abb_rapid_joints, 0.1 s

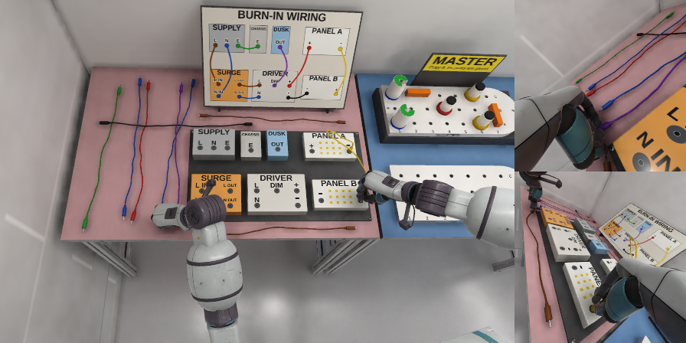R joints 80 82 -99 124 45 -30 38, 523 -334 68, 7 4 -100, 90 44 8, 0, tips 20 49 153, 33 63 154, 9 59 153. L joints 22 -1 -5 107 -37 -103 60, 611 270 -7, -1 1 -100, -37 -93 0, 0, tips 24 -44 133, 27 -70 135, 9 -56 79. Torso joints 552. Base. Camera 216 198 1201, 38 -18 -91, -28 -96 7
T_ROB_R: MoveAbsJ [80.4,82.0,-99.3,123.8,44.6,-30.4,38.0], vmax, fine, tool0;
T_ROB_R: g_MoveTo 0.0;
T_ROB_R: Set_thumb [19.9,49.1,152.8];
T_ROB_R: Set_index [33.4,63.0,154.1];
T_ROB_R: Set_middle [8.8,59.1,153.4];
T_ROB_L: MoveAbsJ [22.1,-0.8,-4.8,106.6,-36.6,-103.3,59.6], vmax, fine, tool0;
T_ROB_L: g_MoveTo 0.0;
T_ROB_L: Set_thumb [24.5,-44.3,132.8];
T_ROB_L: Set_index [27.3,-69.6,134.6];
T_ROB_L: Set_middle [8.9,-55.5,79.0];
Set_torso [552.0];
Set_base [0.0,0.0,0.0];

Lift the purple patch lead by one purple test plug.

T_ROB_R: MoveAbsJ [80.1,81.5,-99.5,123.0,43.9,-30.0,38.3], vmax, fine, tool0;
T_ROB_R: Set_thumb [21.9,46.1,152.3];
T_ROB_R: Set_index [33.4,68.5,154.6];
T_ROB_R: Set_middle [8.8,66.1,153.4];
T_ROB_L: MoveAbsJ [22.5,-0.8,-4.8,106.5,-36.7,-103.4,59.6], vmax, fine, tool0;
T_ROB_L: Set_thumb [25.8,-50.5,130.5];
T_ROB_L: Set_index [28.3,-63.0,131.5];
T_ROB_L: Set_middle [8.9,-55.6,79.0];
Set_torso [550.6];
Set_base [0.2,0.0,0.0];
